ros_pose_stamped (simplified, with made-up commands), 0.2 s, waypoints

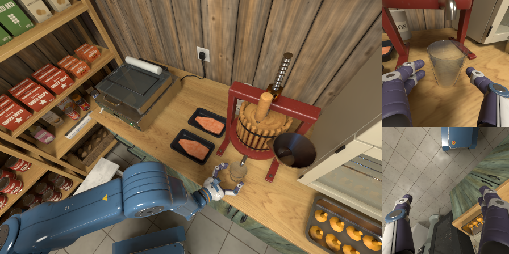R 547 -224 342, 0 0 -100, 0 100 0, 126, tips 0 -75 146, 12 74 147, -12 74 147. L 664 336 63, 86 39 -33, 40 -91 -3, 80, tips 0 49 145, 12 -48 146, -12 -48 147. Camera 533 135 821, 1 55 -84, 97 -21 -13
right_pose: {position: {x: 0.5470, y: -0.2243, z: 0.3417}, orientation: {x: 0.000, y: -1.000, z: 0.000, w: 0.002}}
right_gripper: {position: 0.1261}
right_thumb: {thumb_x: 0.0000, thumb_y: -0.0749, thumb_z: 0.1456}
right_index: {index_x: 0.0115, index_y: 0.0736, index_z: 0.1467}
right_middle: {middle_x: -0.0115, middle_y: 0.0736, middle_z: 0.1467}
left_pose: {position: {x: 0.6641, y: 0.3363, z: 0.0632}, orientation: {x: -0.798, y: -0.159, z: -0.565, w: 0.132}}
left_gripper: {position: 0.0802}
left_thumb: {thumb_x: 0.0000, thumb_y: 0.0493, thumb_z: 0.1455}
left_index: {index_x: 0.0115, index_y: -0.0479, index_z: 0.1464}
left_middle: {middle_x: -0.0115, middle_y: -0.0482, middle_z: 0.1468}

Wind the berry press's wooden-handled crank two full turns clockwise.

right_pose: {position: {x: 0.5467, y: -0.2247, z: 0.3418}, orientation: {x: 0.000, y: -1.000, z: 0.000, w: 0.001}}
left_pose: {position: {x: 0.6347, y: 0.3233, z: 0.0995}, orientation: {x: -0.798, y: -0.160, z: -0.566, w: 0.133}}
left_gripper: {position: 0.0705}
left_thumb: {thumb_x: 0.0000, thumb_y: 0.0443, thumb_z: 0.1455}
left_index: {index_x: 0.0115, index_y: -0.0429, index_z: 0.1464}
left_middle: {middle_x: -0.0115, middle_y: -0.0432, middle_z: 0.1468}
